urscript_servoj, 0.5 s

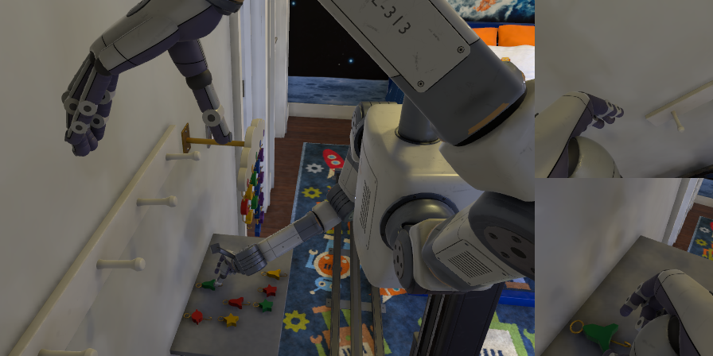R joints 0 26 -30 82 155 68 -40, 477 -358 44, 50 2 -87, 4 -100 0, 26, tips 15 18 124, 15 75 126, 6 44 74, -10 40 66, -22 39 60. L joints 0 136 43 73 125 -96 15, 414 369 921, 0 0 -100, -100 0 0, 96, tips 15 12 123, 21 -106 124, 4 -106 125, -13 -107 122, -28 -104 102. Torso joints 941. Base. Camera 310 763 1120, 1 -85 -53, -100 -1 0
servoj([0.0051, 0.4598, -0.5150, 1.4263, 2.7008, 1.1787, -0.6909]) # right
rq_move(186) # right
set_thumb([0.015, 0.018, 0.124]) # right
set_index([0.015, 0.075, 0.126]) # right
set_middle([0.006, 0.044, 0.074]) # right
set_ring([-0.010, 0.040, 0.066]) # right
set_little([-0.022, 0.039, 0.060]) # right
servoj([-0.0082, 2.3748, 0.7452, 1.2708, 2.1779, -1.6690, 0.2673]) # left
rq_move(0) # left
set_thumb([0.015, 0.012, 0.123]) # left
set_index([0.021, -0.106, 0.124]) # left
set_middle([0.004, -0.106, 0.125]) # left
set_ring([-0.013, -0.107, 0.122]) # left
set_little([-0.028, -0.104, 0.102]) # left
set_torso([0.941])
set_base([0.000, 0.000, 0.0000])

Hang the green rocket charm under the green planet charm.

servoj([0.0599, 0.3812, -0.4683, 1.2874, 2.6514, 1.1012, -0.7173]) # right
rq_move(205) # right
set_thumb([0.015, 0.023, 0.124]) # right
set_index([0.015, 0.070, 0.126]) # right
set_little([-0.021, 0.039, 0.059]) # right
servoj([-0.0077, 2.3735, 0.7448, 1.2724, 2.1774, -1.6684, 0.2676]) # left
set_base([0.000, 0.000, 0.0002])
